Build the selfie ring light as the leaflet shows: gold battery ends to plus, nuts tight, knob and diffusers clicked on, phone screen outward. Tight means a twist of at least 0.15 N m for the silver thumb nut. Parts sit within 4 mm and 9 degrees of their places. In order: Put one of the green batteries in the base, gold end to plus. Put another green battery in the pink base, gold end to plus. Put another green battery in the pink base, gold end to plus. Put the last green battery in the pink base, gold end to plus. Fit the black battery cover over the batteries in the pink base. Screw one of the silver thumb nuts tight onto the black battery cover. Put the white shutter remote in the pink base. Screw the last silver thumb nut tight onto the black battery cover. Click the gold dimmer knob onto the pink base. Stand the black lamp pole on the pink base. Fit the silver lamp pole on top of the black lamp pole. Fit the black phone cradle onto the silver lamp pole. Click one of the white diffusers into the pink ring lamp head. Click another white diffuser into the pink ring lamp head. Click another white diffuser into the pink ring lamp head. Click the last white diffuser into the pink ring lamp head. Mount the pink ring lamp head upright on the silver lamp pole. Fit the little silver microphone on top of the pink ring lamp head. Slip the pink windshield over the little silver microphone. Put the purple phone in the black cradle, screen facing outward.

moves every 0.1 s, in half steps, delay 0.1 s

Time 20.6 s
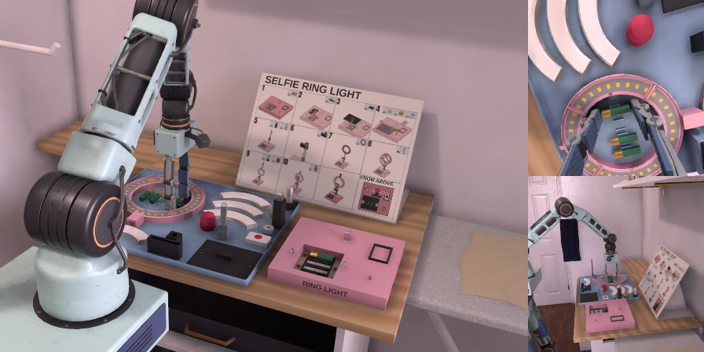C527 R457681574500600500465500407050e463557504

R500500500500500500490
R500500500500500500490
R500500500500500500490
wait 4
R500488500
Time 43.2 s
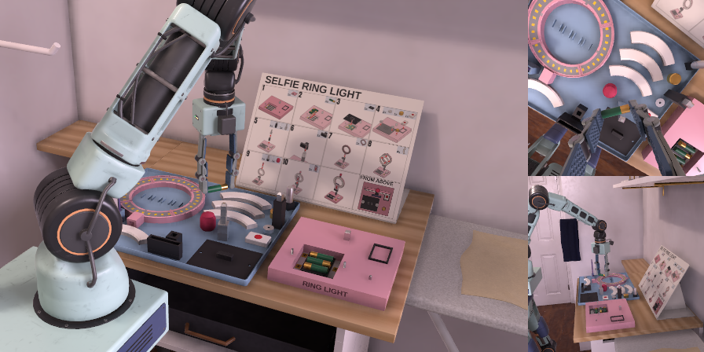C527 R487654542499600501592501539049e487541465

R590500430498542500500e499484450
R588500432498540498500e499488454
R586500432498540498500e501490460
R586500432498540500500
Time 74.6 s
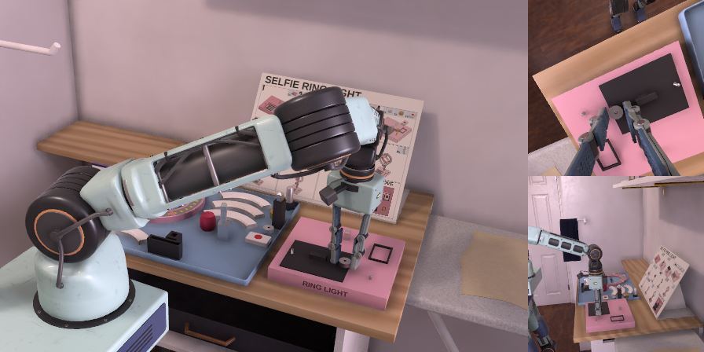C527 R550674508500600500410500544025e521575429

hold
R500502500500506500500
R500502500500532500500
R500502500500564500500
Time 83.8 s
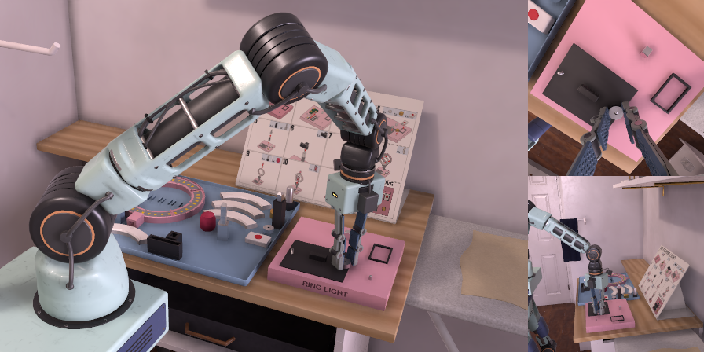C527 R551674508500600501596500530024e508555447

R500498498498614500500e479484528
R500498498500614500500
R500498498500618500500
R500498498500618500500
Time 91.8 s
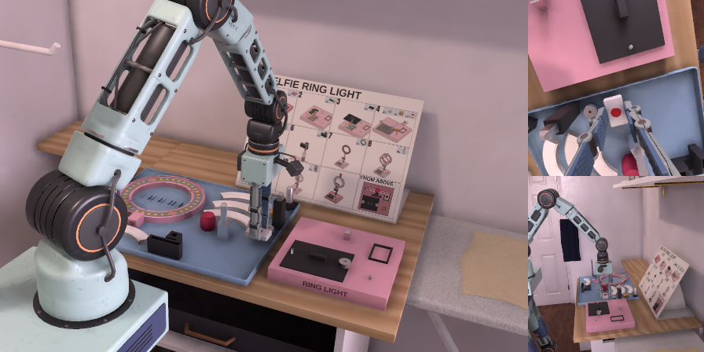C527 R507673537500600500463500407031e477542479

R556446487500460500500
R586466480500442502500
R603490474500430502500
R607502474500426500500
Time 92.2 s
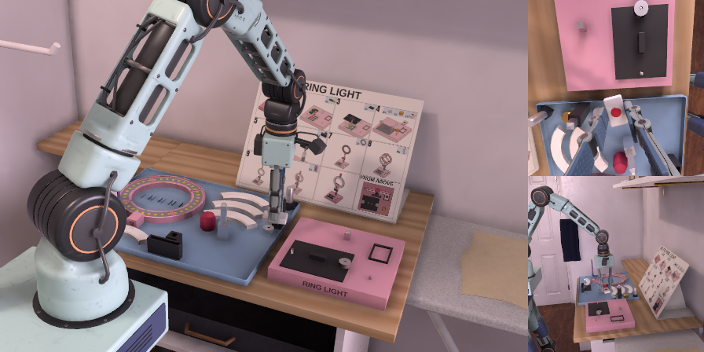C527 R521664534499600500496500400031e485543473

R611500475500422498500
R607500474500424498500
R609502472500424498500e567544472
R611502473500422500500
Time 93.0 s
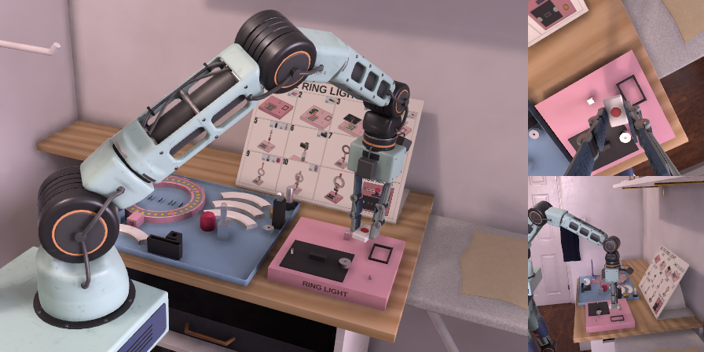C527 R566665523499600500588501452031e511564464

R524530495500482498500
R506520500
R500506500
hold
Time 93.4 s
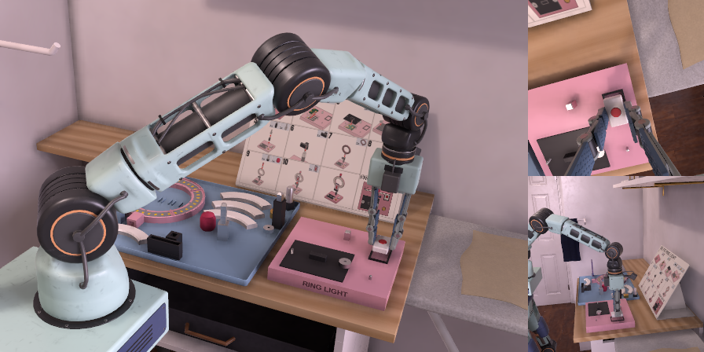C527 R572670521500600500593500464031e513567464

hold
R500510500
R500520500
R500522500
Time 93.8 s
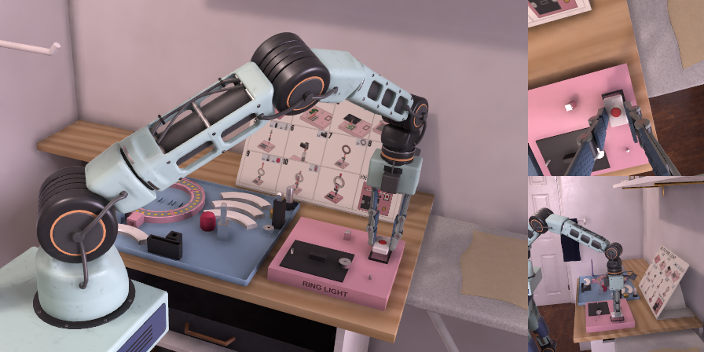C527 R571671521500600500593500464031e514568464

R500516500
R500508500
hold
hold
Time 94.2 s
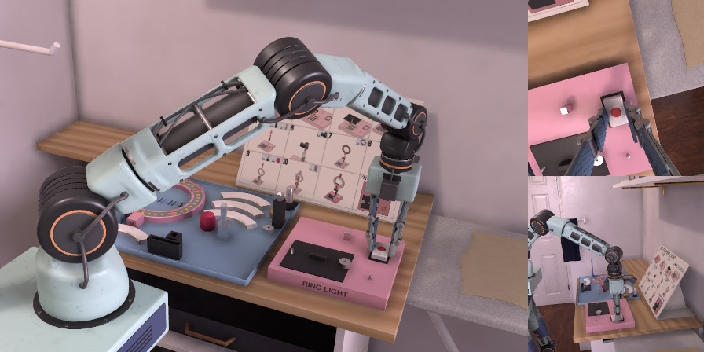C527 R571674521500600500593500464031e514569464

R500500500500500500510
hold
hold
hold
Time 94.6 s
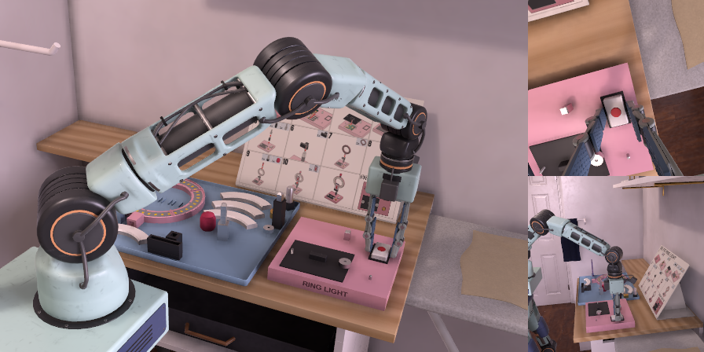C527 R571674521500600500593500464041e514569464

hold
hold
R500480500
R496460502500496500491
R476452511500476500500
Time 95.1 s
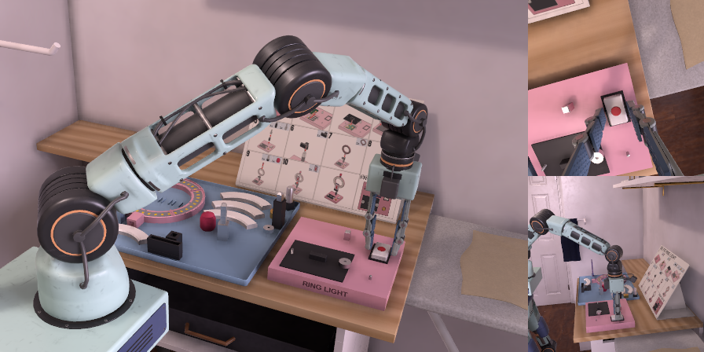C527 R571670522500600500594500465040e513567464

R452458521498452500500
R433466530498432500500e480468490
R421474534500422500500
R417478536500416502500
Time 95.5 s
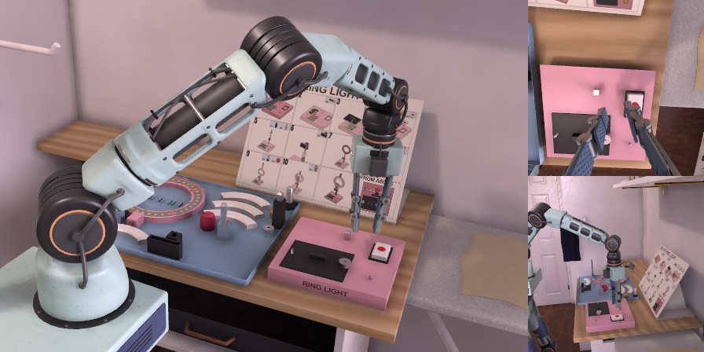C527 R558662528500600500599500511032e508560462

R419478536500418502500
R417478538500416502500
R417478536500418500500
R417478536500418500500
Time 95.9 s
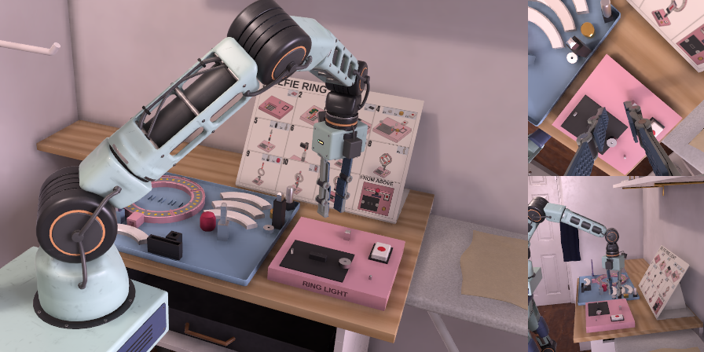C527 R540658535500600500574500568032e504554462

R419478536500418502500e492492500
R417480536500416502500e498498502
R419490534500418502500
R421514534500422502500
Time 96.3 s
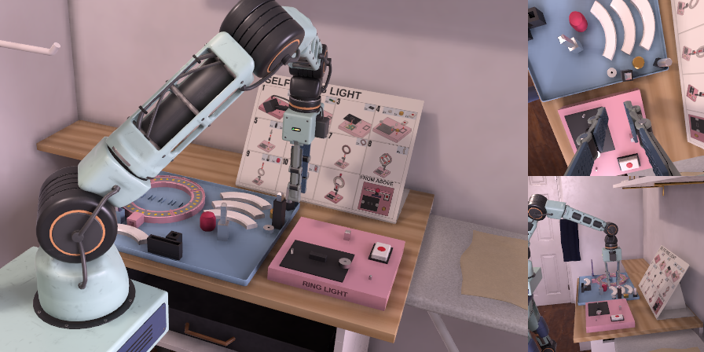C527 R522654543500600500521500598032e502553463

R429544530500430500500
R456568521500454500500
R478578509500478502500
R494566502500492502500
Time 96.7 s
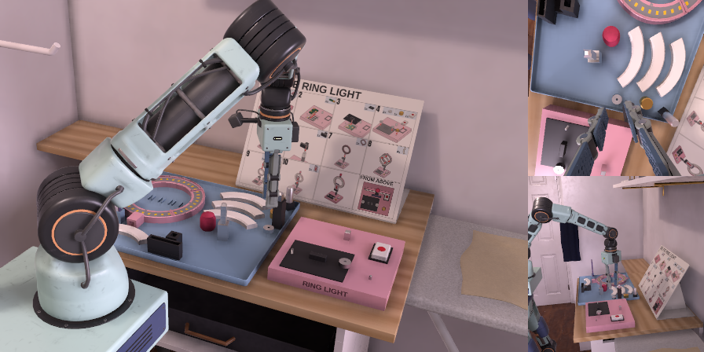C527 R511666548500600500484500599032e505559469

R500544500
R500520500
hold
hold
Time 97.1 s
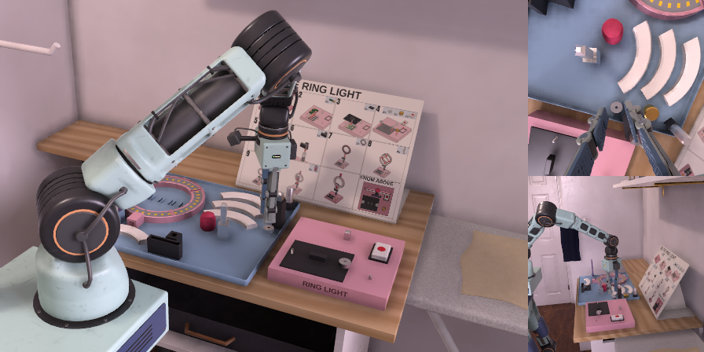C527 R511672548500600500483500599032e506561470

R500500500
R500502500
R500512500500502500500
R500524500e508514504
R500532500500502500500e510518506
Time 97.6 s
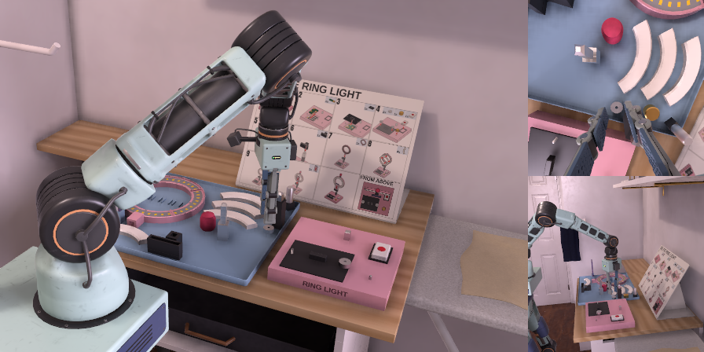C527 R511674548500600500484500599032e507563471

R500534500e508516506
R500526500e506512506
R500518500
R502508500
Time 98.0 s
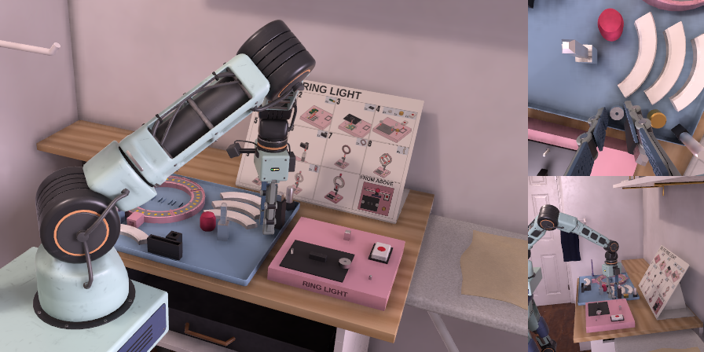C527 R511680548499600500484500599032e508566472

hold
R500500500
R500500500500500500468
hold
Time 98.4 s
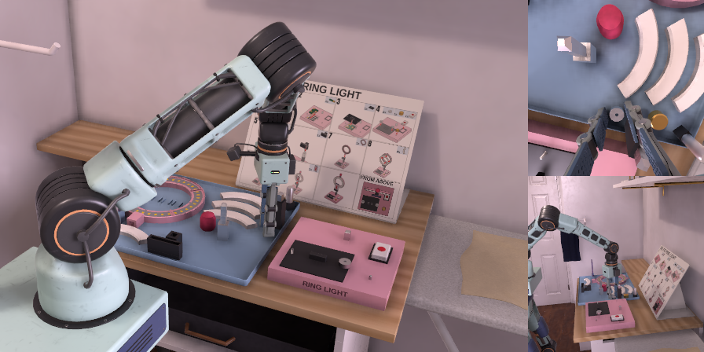C527 R511681548500600500484500599032e508566472

hold
hold
hold
hold
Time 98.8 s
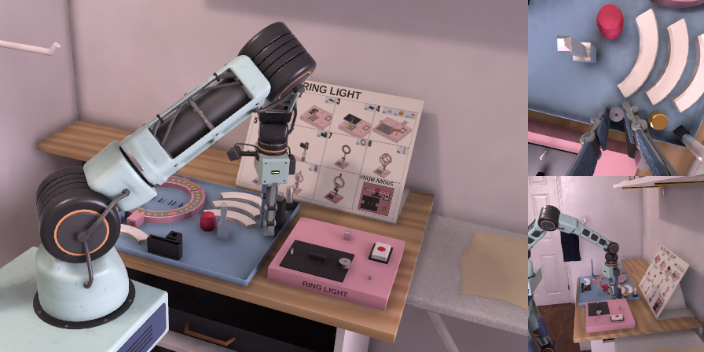C527 R511681548500600500484500599024e508566472

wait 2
R500488500
R500472500
R500456498
R502452492500492500500
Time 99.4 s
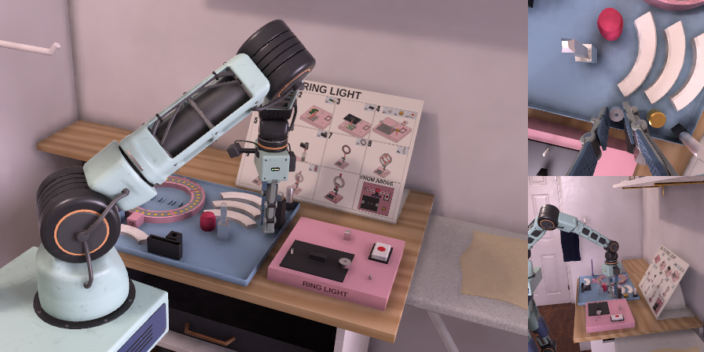C527 R511677548500600500484500599024e507563471

R515458462500466500500
R530468429500438500500
R538476407500422502500e524488405
R538484407498418502500e524498403
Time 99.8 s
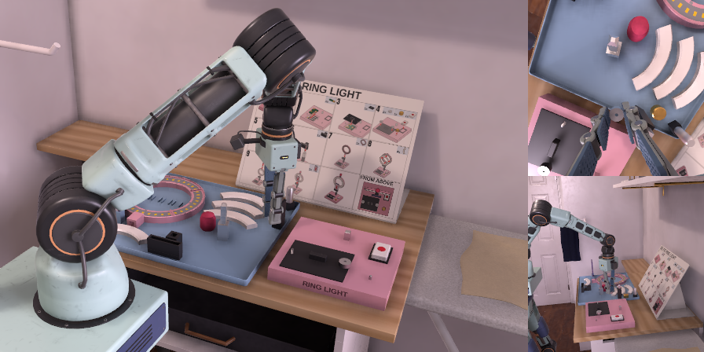C527 R516669537500600501454500589024e509558456

R536488413498420500500e518502410
R530490425498432500500
R521502444498452502500
R511514468498472502500
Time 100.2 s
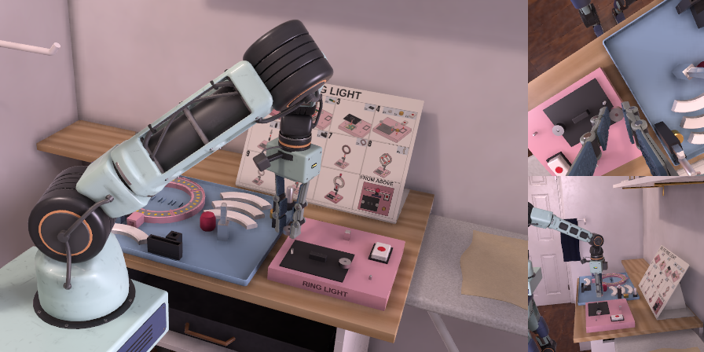C527 R523666519500600500415500552024e512559439

R506512488498486500500
hold
R500500500
hold
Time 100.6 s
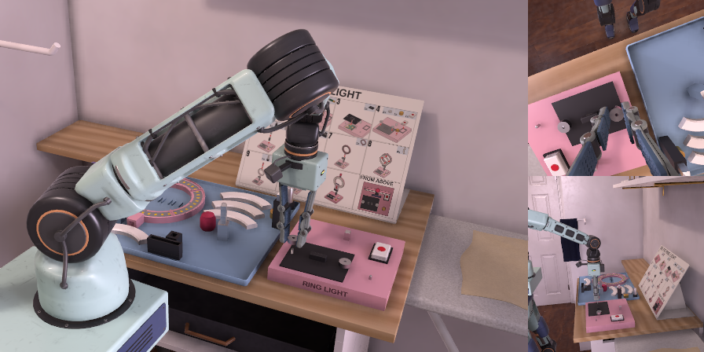C527 R524668517499600499410500544024e513560438

R500502500
R500512500
R500524500502500498500
R500524502
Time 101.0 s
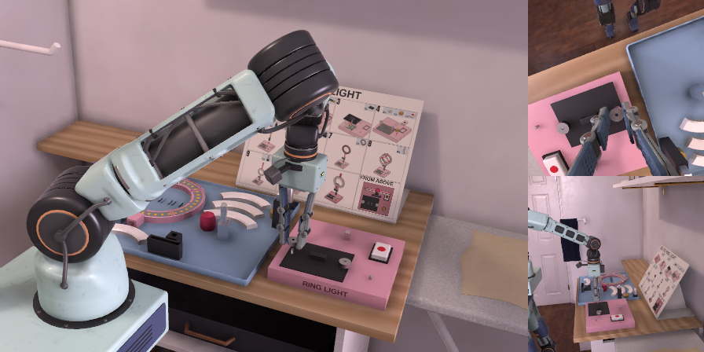C527 R524671517500600500410500544024e513560439

R498516502
R500512500
R500512500
hold
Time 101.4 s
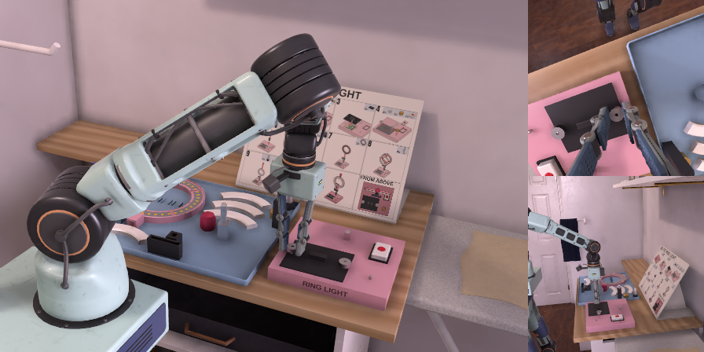C527 R524674517500600500410500544024e514562439

R500502500
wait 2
R500502502500534500500
R498502502500568500500
R498502502500594500500
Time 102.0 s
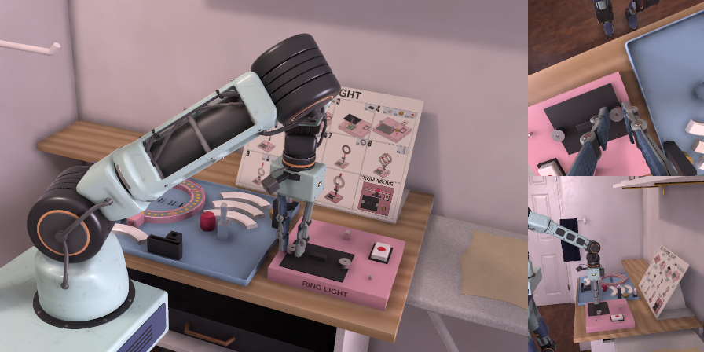C527 R524674517500600500419500558024e512559441

R498502504500608500500e477474523
R498502504500612500500
R500502504500612500500
R500502504500612500500
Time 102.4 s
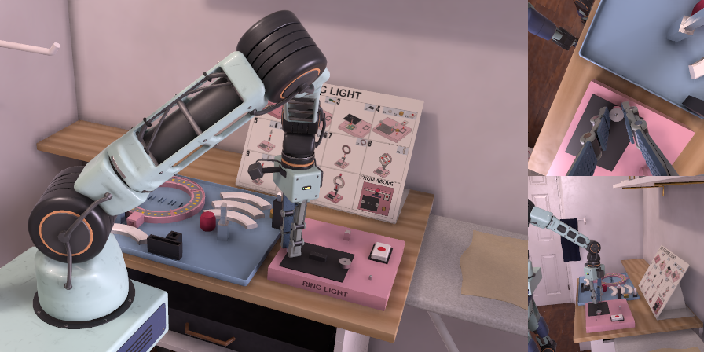C527 R523674517500600500484500599024e507553447

R500502504500614500500
R502500504500614500500
R502500502500614500500e475482525
R502500502500614500500
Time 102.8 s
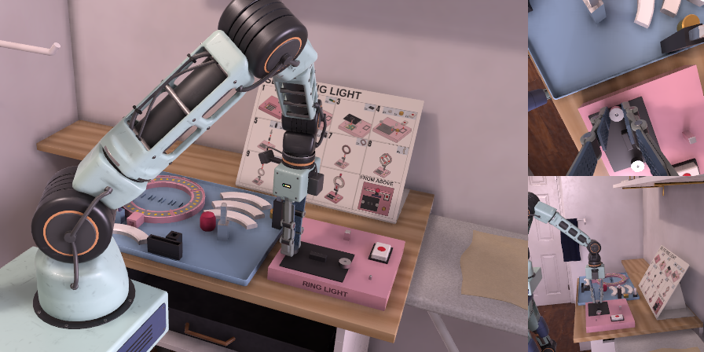C527 R524674518500600500564500577024e501549453

R504500502500612500500
R504500502500612500500
R504500500500612500500
R504500500500612500500
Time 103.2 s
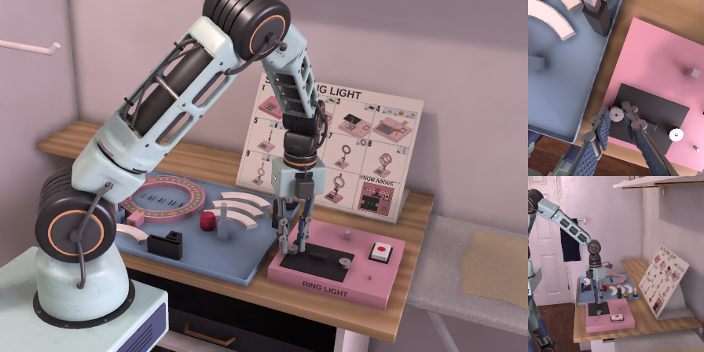C527 R524674519500600500600500503024e495545460

R502500498498612500500e477492523
R502500498498612500500
R502500498500614500500
R502500496500614500500
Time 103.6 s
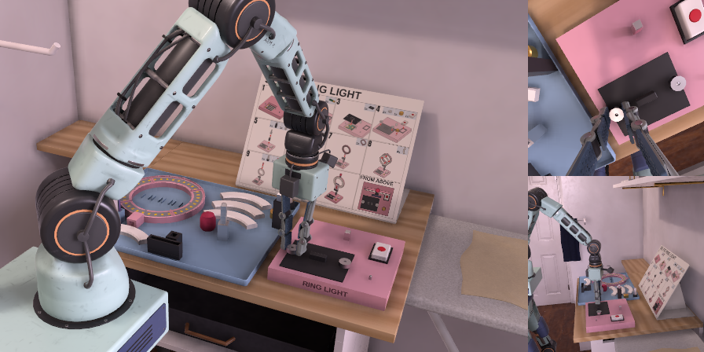C527 R525674518499600500569501428024e490543465

R500500496500612500500
R500500496500610500500
R498500496500614500500
R498500496500614500500e478496519
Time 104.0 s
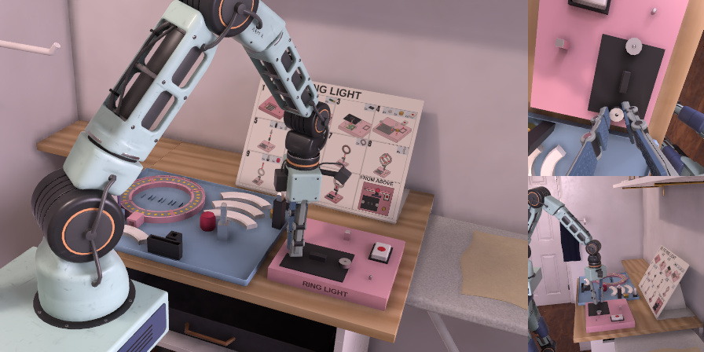C527 R525674518500600501491501400024e484542470

R498500498498612500500
R496500498498610500500
R496500498500612500500
R496500498500612500500
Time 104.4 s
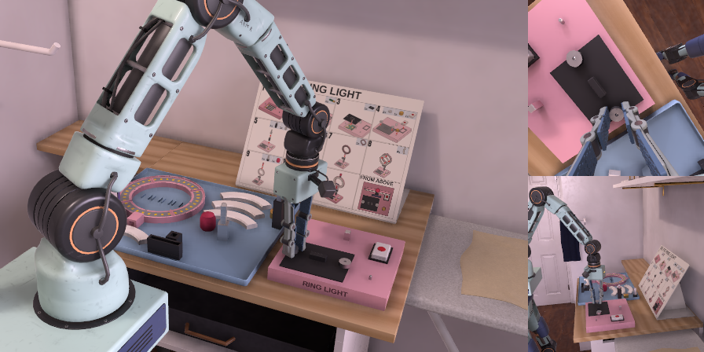C527 R525674517500600501420501441024e479541475

R496500500500612500500
R496500500498612500500e480500522
R496500502498612500500
R496500502500598500500
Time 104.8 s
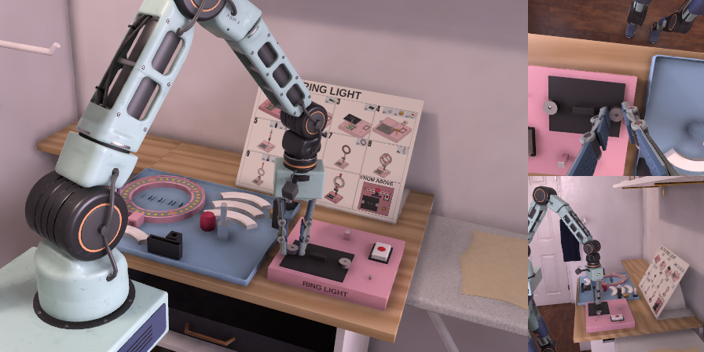C527 R524674517501600500402500521024e474541480

R496500502500580500500
R498500502500546500500
R498500500500516500500
R500500500
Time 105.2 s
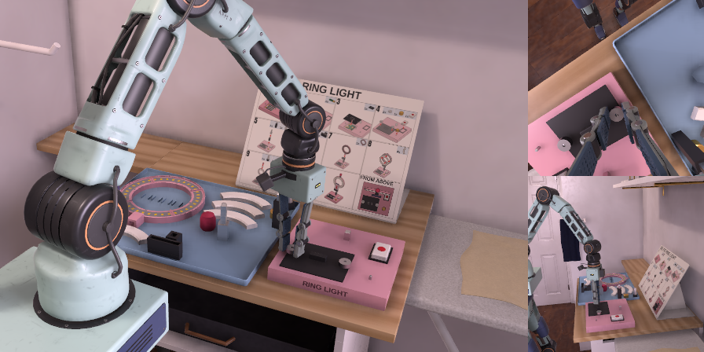C527 R524674517501600500423500564024e471542483

hold
R500500500500500500510
R500500500500500500507
hold
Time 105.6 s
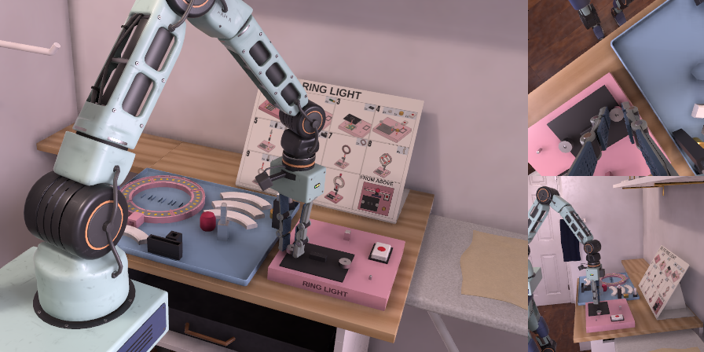C527 R524674517501600500424500565027e471542483

R500500500
R500500500500494500500
R502500504500466500500
R504498506500434500500
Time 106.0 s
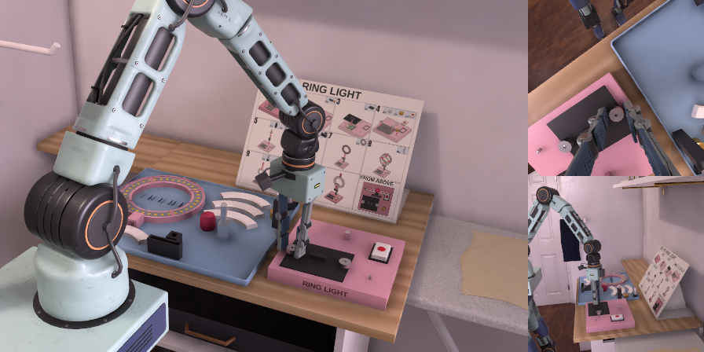C527 R524674517501600500421500561031e472542482

R504498504500408500500
R502500500500394500500
R500500500500388500500
R500500500500386502500e529498471
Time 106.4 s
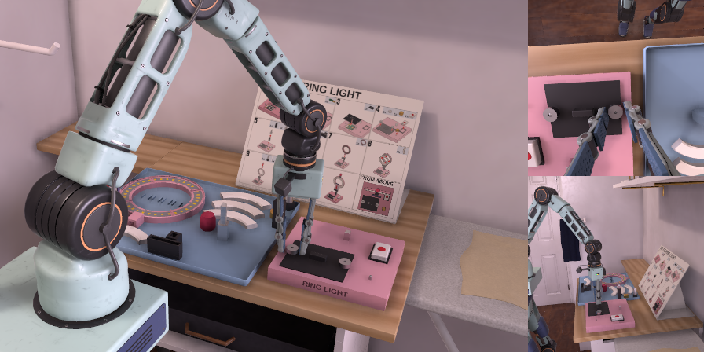C527 R524673518501600500400501495031e476541478

R500500500500386502500
R502500498500386500500
R500500500500384500500
R500500500500386500500
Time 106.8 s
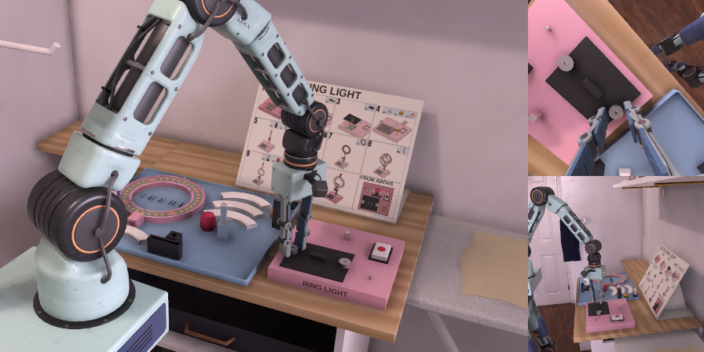C527 R525673518500600500439500421031e481541473

R500500500500386500500e529504471
R500500500500388500500
R500500500500386502500
R500502500500386502500
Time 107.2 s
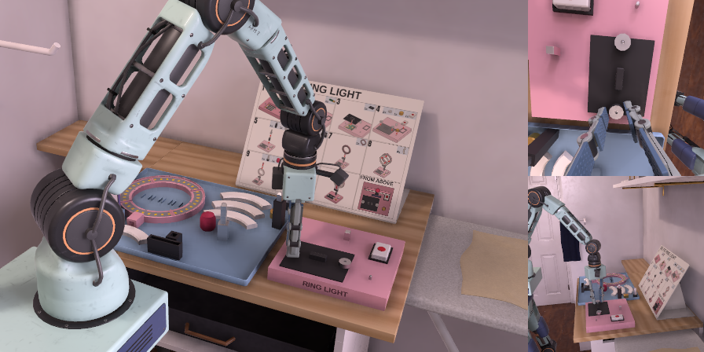C527 R524673518500600500520500402031e487542467

R500500500500386500500
R500500500500386500500
R498500500500386500500
R500500500500386500500e531512469
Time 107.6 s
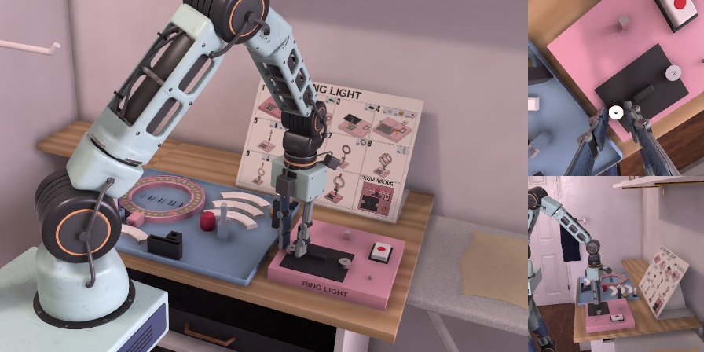C527 R524674518500600500587500450031e492544462

R500500500500386500500
R502500500500386500500
R500502502500386500500
R500502500500388500500
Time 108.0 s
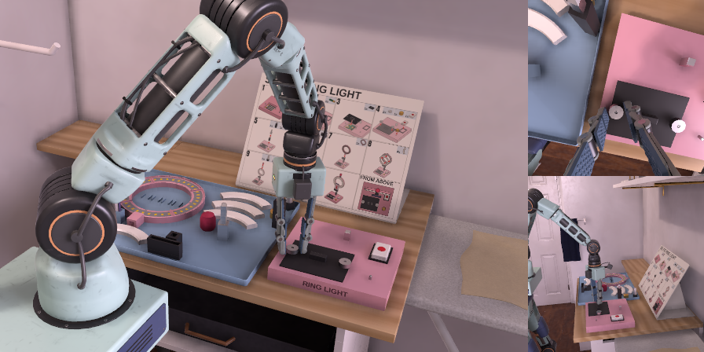C527 R524673518500600500594500534031e498547455

R500500498500388500500e533522469
R500500500500386500500
R500500500500386500500
R500500500500386500500
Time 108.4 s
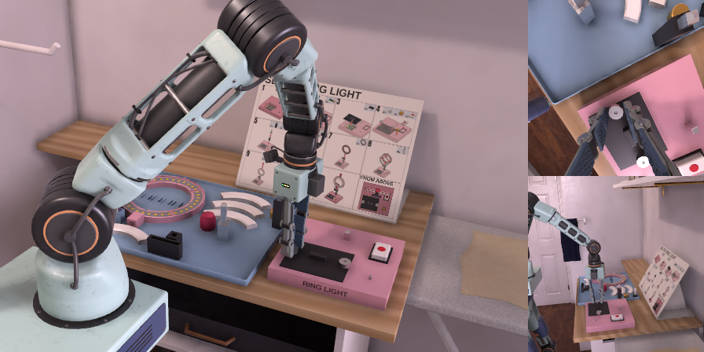C527 R524674518500600500536500593031e505551449

R500500500500386500500
R500502500500386500500e533534473
R500502500500388500500
R500500500500388500500
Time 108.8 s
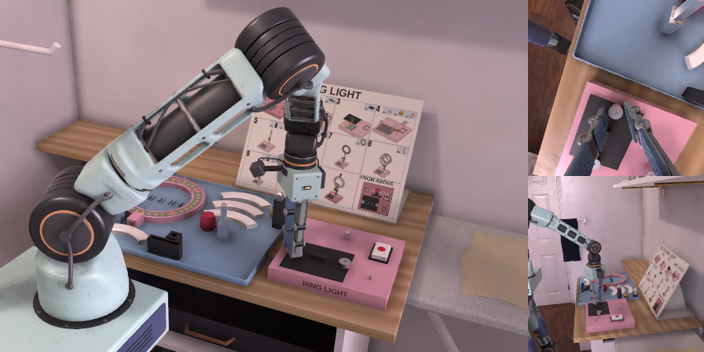C527 R524674518500600500454500589031e511558443

R500500500500398500500
R500500500500418500469
R500500500500452500500e514520488
R500500500500484500500
